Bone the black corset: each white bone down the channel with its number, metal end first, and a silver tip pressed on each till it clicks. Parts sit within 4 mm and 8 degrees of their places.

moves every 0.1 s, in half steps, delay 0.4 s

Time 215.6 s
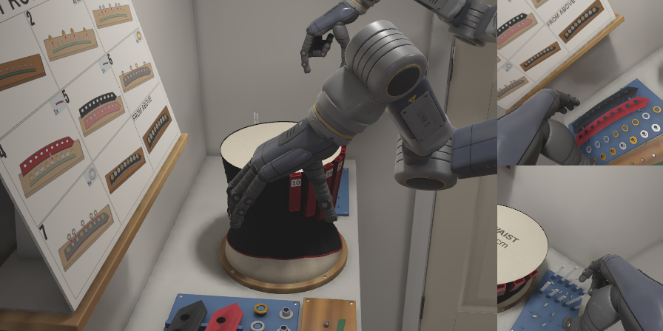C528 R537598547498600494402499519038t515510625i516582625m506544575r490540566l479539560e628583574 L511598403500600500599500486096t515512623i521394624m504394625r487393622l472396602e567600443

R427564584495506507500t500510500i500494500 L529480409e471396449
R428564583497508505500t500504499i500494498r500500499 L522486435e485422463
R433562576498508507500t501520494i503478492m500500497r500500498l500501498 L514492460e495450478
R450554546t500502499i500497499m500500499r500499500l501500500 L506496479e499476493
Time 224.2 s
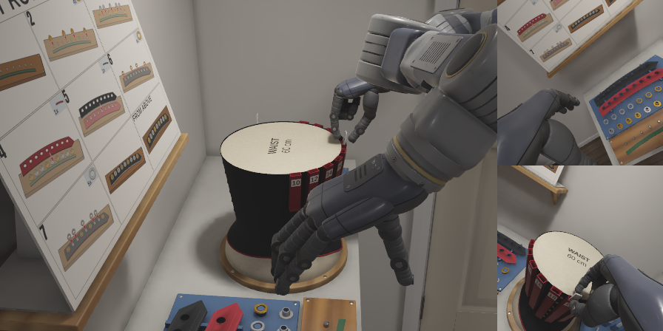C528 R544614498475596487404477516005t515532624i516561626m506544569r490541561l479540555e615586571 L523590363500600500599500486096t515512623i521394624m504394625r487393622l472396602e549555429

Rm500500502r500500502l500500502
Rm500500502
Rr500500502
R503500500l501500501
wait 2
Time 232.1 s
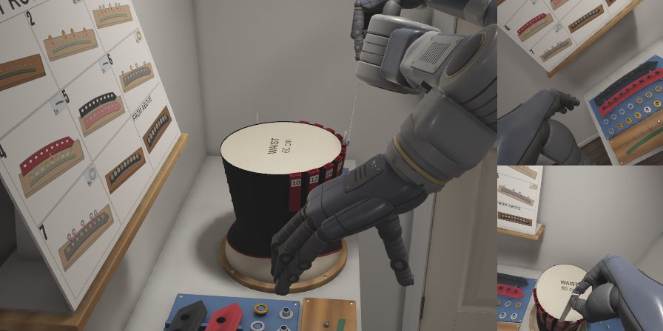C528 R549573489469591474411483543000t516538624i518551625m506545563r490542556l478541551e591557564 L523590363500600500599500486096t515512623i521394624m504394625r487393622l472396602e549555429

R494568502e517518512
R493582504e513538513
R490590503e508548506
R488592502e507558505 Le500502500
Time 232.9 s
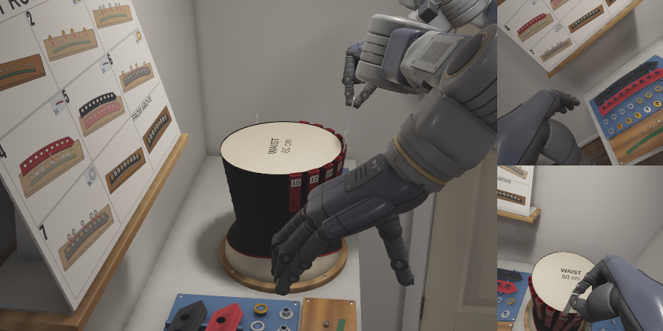C528 R545596490467591476413481546000t516539624i518551626m506545563r490542556l478541551e596564567 L523590363500600500599500486096t515512623i521394624m504394625r487393622l472396602e549555429

R499518498t500502500i500498500e501506502
R502504499t500499500i500501500
Rt500497500i500502500
Rt500497500i500504500
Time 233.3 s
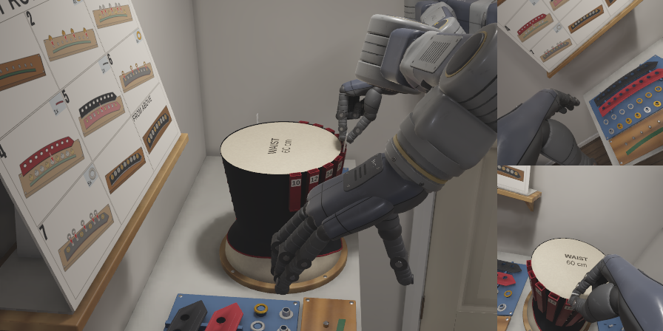C528 R543611491467591476413481546000t516539624i518551626m506545563r490542556l478541551e598575568 L523590363500600500599500486096t515512623i521394624m504394625r487393622l472396602e549555429

Rt500495500i499508500m500500501r500500501l500500501
Rt500494500i499513499m500499505r500500503l500500503
Rt500497500i498510498m500500506r500499503l500499503
Rt499499500i498505499r500498506l501498505
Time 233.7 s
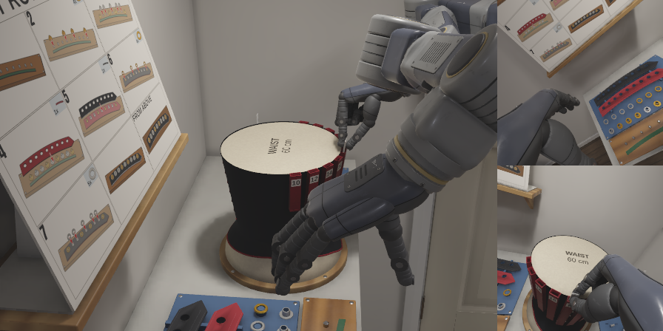C528 R543615491467591476413481546000t516537624i518552626m506545563r490542556l478541551e598575568 L523590363500600500599500486096t515512623i521394624m504394625r487393622l472396602e549555429

Rm500501504l501499503
Ri499499501m500500502r500500504l500500503
Rm500500502r500500502l500500502
Rm500500502r500500502
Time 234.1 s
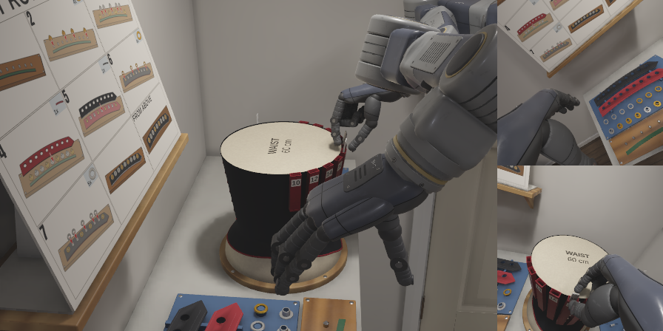C528 R543615491467591476413481546007t516531624i517562625m506544567r490542559l478541553e598575568 L523590363500600500599500486096t515512623i521394624m504394625r487393622l472396602e549555429

Ri500499500l501500501
Rm500500502r500500502l501500501
hold
Rm500499501l500499501
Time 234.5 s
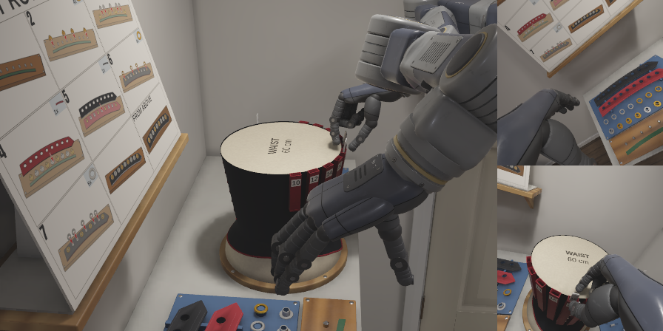C528 R543615491467591476413481546007t515531624i515562626m507545571r490541564l478540558e598575568 L523590363500600500599500486096t515512623i521394624m504394625r487393622l472396602e549555429

hold
Rm500499501
R502492499
R504474499
R505456509502500499500
R500446544506498495500
R494452580509494492500e606462540
R485478608511492491500e634478537
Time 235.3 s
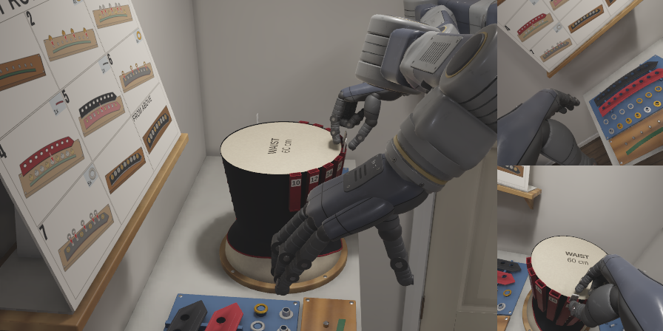C528 R543613491467591476413481546006t515531624i515562626m507544574r490540566l478539560e598575568 L523590363500600500599500486096t515512623i521394624m504394625r487393622l472396602e549555429

R478502622511494491500e627498522 Le501498504
R475518624511494491500e603506509
R474524623511494491500e578506500
R473526621511494491500e560502500
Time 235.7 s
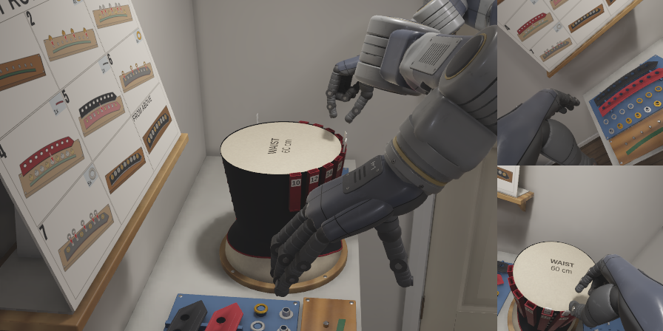C528 R542604503472594480411483543006t515531624i515562626m507544574r490540566l478539560e609569572 L523590363500600500599500486096t515512623i521394624m504394625r487393622l472396602e549555429

R474528620511494494500e539502497
R476532618511494494500e524504498
R475534617512494493500e502504499
R473542615512494493500e490510500
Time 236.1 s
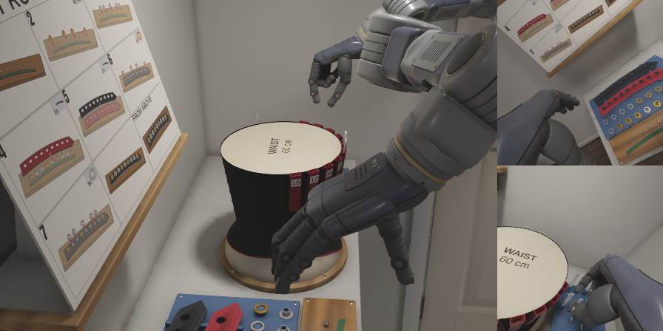C528 R536608531480597486408486538006t515531624i515562626m507544574r490540566l478539560e633569575 L523590363500600500599500486096t515512623i521394624m504394625r487393622l472396602e549554429

R471550607512494493500e477518501
R470566592515494493500e467524501
R472574567513494494500e462528501
R480566527507496496500
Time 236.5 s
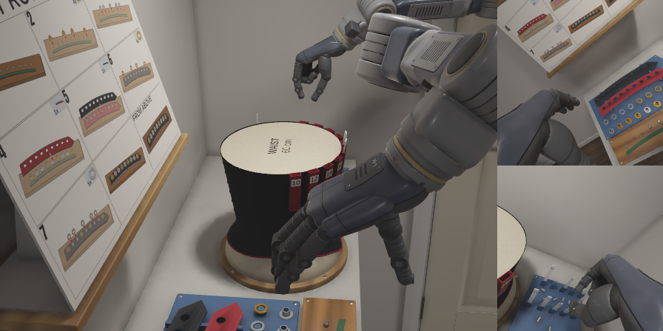C528 R530616557486599492406489532006t515531624i515562626m507544574r490540566l478539560e639569575 L523590363500600500599500486096t515512623i521394624m504394625r487393622l472396602e549554429

R489544496504498499500
R497520490
R502504493
hold
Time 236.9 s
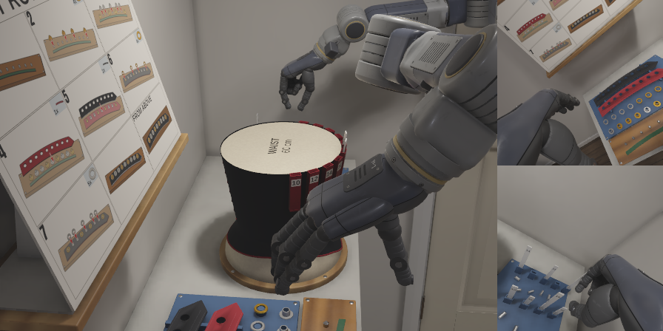C528 R524630576491600500404492528006t515531624i515562626m507544574r490540566l478539560e633574575 L523590363500600500599500486096t515512623i521394624m504394625r487393622l472396602e549555429

hold
R494512492
R487524487
R488528489
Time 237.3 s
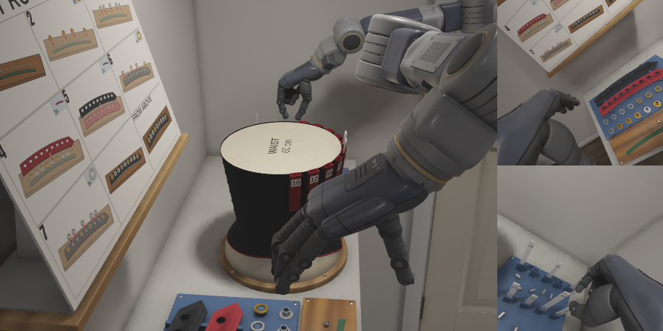C528 R523635574491600501404491527006t515531624i515562626m507544574r490540566l478539560e631578575 L523590363500600500599500486096t515512623i521394624m504394625r487393622l472396602e549555428

R494526492502502499500t500504500i500496500
R499516496i501495500
Rt500504500i501494500
Rt500504500i501494500
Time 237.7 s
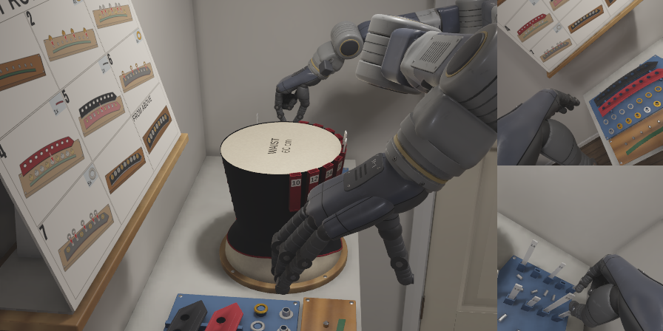C528 R521638573491600501404491527006t515531624i515562626m507544574r490540566l478539560e629579575 L523590363500600500599500486096t515512623i521394624m504394625r487393622l472396602e549555429

R500498497t500504500i500495500
R500498497t500504500i500495499
R500494497t500504500
R502480499t501502499i501496499e497482503
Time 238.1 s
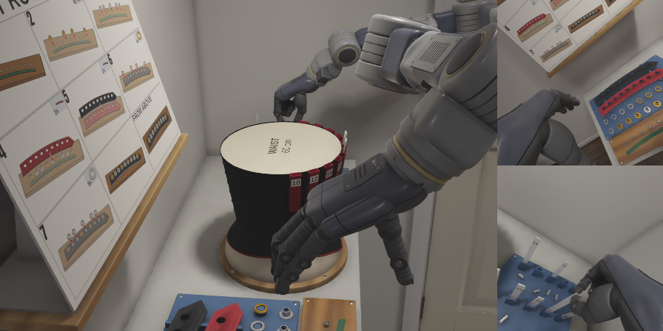C528 R520642573492600502404492528000t515536624i516556626m507544574r490540566l478539560e627582574 L523590363500600500599500486096t515512623i521394624m504394625r487393622l472396602e549555429

R503458497t501507497i502492497m500500498r500500498l501500498
R508432494501498502500t501510496i502487495m500500497r500500497
R516410484500494503500t501511496m500500497l501501497
R535404466500490503500i502490496m500500497r500500497e534454503
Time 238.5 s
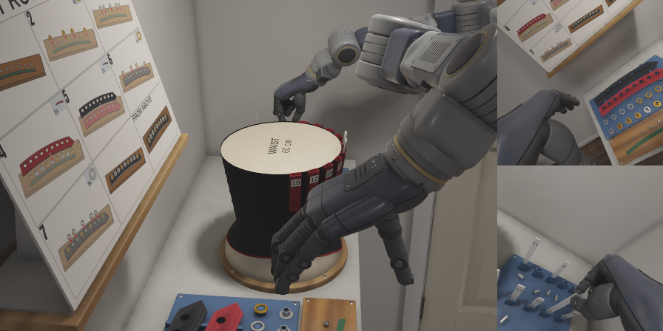C528 R520641573492600501404492528000t515538625i516553626m507544574r490540566l478539560e627582574 L523590363500600500599500486096t515512623i521394624m504394625r487393622l472396602e549555429

R552410447501488504500m500500497r500500497l501501497e551450502
R563416438501486504500m500500497r500500497e556456495
R563418432498484504500i501489496m500500497r500500497l500500498e553466492
R558416429498484504500m500500497r500501497l500500498e546462490
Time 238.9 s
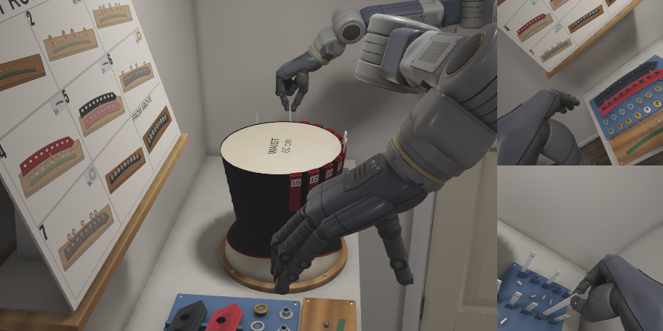C528 R522625571490600501404490525000t515539624i517551625m507544571r490540564l479540557e630574575 L523590363500600500599500486096t515512623i521394624m504394625r487393622l472396602e549555429

R553420423498486504500
R543420418498486504500m500500497r500501497l500501498
R538422414498484504500
R531424409498484504500e501460494
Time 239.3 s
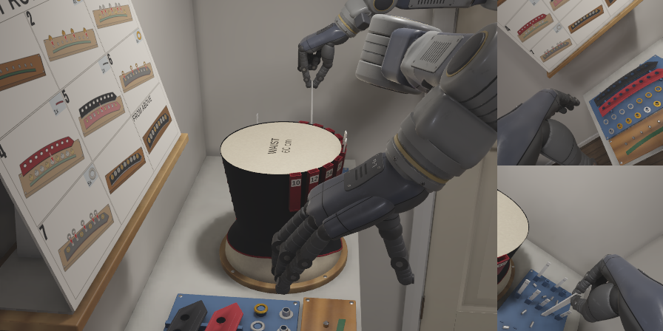C528 R535607557487599500402487515000t515539624i517552625m507544567r490540560l479540554e642565575 L523590363500600500599500486096t515512623i521394624m504394625r487393622l472396602e549555429

R525426404499484506500m500501499r500501499l500501499e489454496
R519428401498484504500e465476505
R518434399498484504500e441502513
R514448400497484505500e424508511
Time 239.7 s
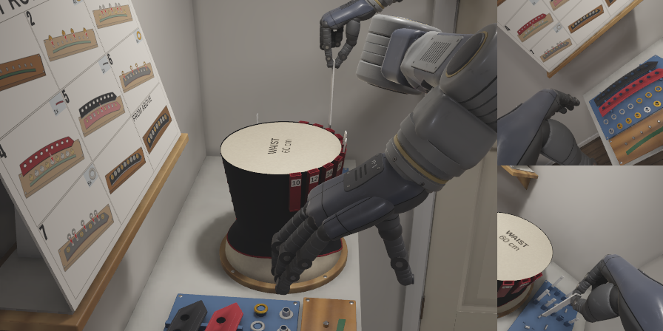C528 R544590540483599499401484504000t515539624i517551625m507544564r490541557l478541552e649558573 L523590363500600500599500486096t515512623i521394624m504394625r487393622l472396602e549555429

R510468409497484505500e417514509
R506500441e441520507
R499526477498496501500
R500524497 L504498499
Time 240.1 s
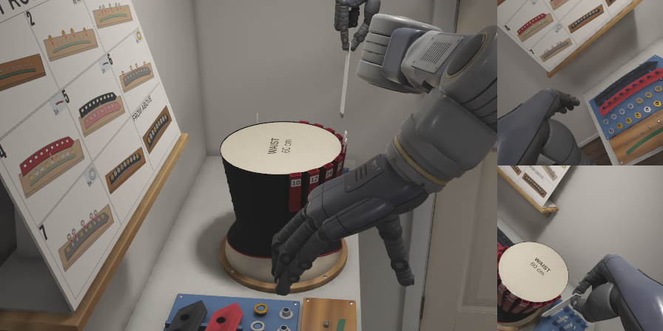C528 R548575518480598496402480492000t515539624i517551625m507545563r490542556l478542551e642552573 L523590363500600500599500486096t515512623i521394624m504394625r487393622l472396602e549555429

hold
hold
hold
R499502498500504503500
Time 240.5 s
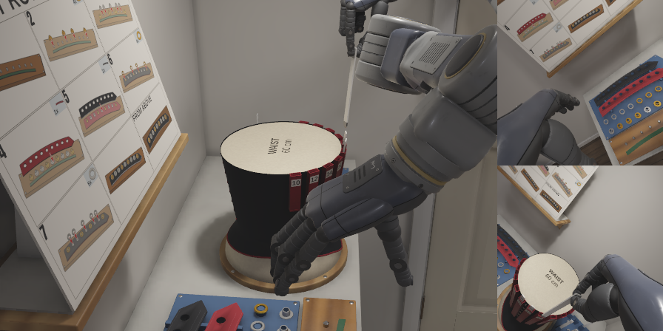C528 R548577508479597494403478487000t515539624i517551625m507545563r490542556l478542551e631556575 L523590363500600500599500486096t515512623i521394624m504394625r487393622l472396602e549555429

R499508498499506506500
R499514498499506506500
R499522498499506506500t503510497r499501499
R497538497498504504500
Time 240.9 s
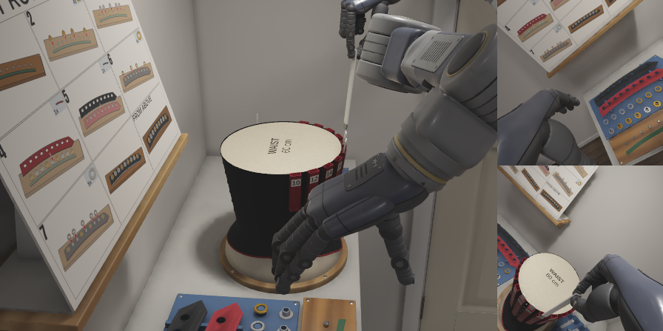C528 R548577508478597493403477487000t515539624i517551625m507545563r490542556l478542551e631557575 L523590363500600500599500486096t515512623i521394624m504394625r487393622l472396602e549554429

R495556497e498526501
R489578496500502500500e493536504
R488596495e488550502 Le500502500
R489600493e490564500
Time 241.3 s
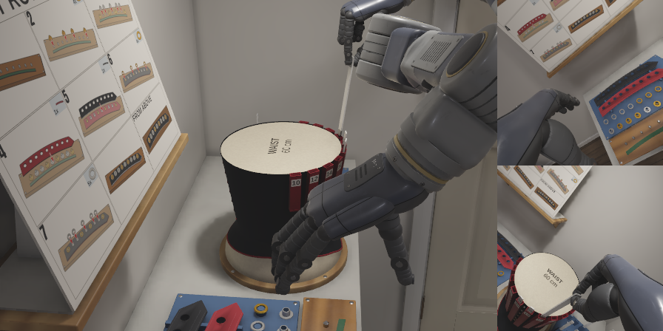C528 R547581508474596494404473492000t515539624i517551625m507545563r490543556l478542551e631558575 L523590363500600500599500486096t515512623i521394624m504394625r487393622l472396602e549554429

R491592495e493564498
R493572495501500502500
R496550495t501508497i501492497
R499524496t500503499i500497499
